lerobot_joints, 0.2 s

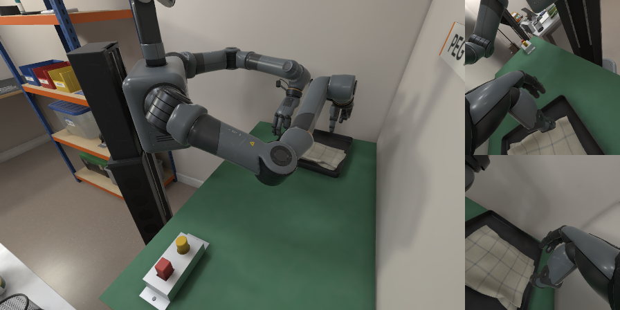R joints 53 41 -38 93 61 -66 7, 679 -75 176, 7 6 -100, 74 67 10, 60, tips 17 8 123, 27 85 124, 6 85 124, -13 40 67. L joints 78 46 -69 95 122 -80 -75, 496 20 131, 2 3 -100, 72 70 4, 59, tips 17 -9 124, 27 -85 124, 6 -85 125, -13 -41 66. Torso joints 614. Base. Camera 148 -765 593, 13 81 -58, 98 -19 -4
{"right_j1.pos": 53.4, "right_j2.pos": 40.6, "right_j3.pos": -38.1, "right_j4.pos": 93.3, "right_j5.pos": 60.9, "right_j6.pos": -66.4, "right_j7.pos": 6.9, "right_grip.pos": 62, "right_thumb_x.pos": 16.8, "right_thumb_y.pos": 8.3, "right_thumb_z.pos": 123.1, "right_index_x.pos": 27.0, "right_index_y.pos": 84.9, "right_index_z.pos": 124.3, "right_middle_x.pos": 5.6, "right_middle_y.pos": 84.7, "right_middle_z.pos": 124.5, "right_ring_x.pos": -13.1, "right_ring_y.pos": 39.8, "right_ring_z.pos": 66.6, "left_j1.pos": 77.7, "left_j2.pos": 46.4, "left_j3.pos": -69.1, "left_j4.pos": 94.7, "left_j5.pos": 121.8, "left_j6.pos": -80.3, "left_j7.pos": -75.3, "left_grip.pos": 62, "left_thumb_x.pos": 17.0, "left_thumb_y.pos": -8.9, "left_thumb_z.pos": 123.8, "left_index_x.pos": 27.0, "left_index_y.pos": -84.8, "left_index_z.pos": 124.5, "left_middle_x.pos": 5.6, "left_middle_y.pos": -84.9, "left_middle_z.pos": 124.7, "left_ring_x.pos": -13.1, "left_ring_y.pos": -40.6, "left_ring_z.pos": 66.3, "t1.pos": 614.5, "forward.pos": 0.0, "left.pos": 0.0, "turn_left.pos": 0.0}

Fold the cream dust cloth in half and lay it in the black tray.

{"done": true}
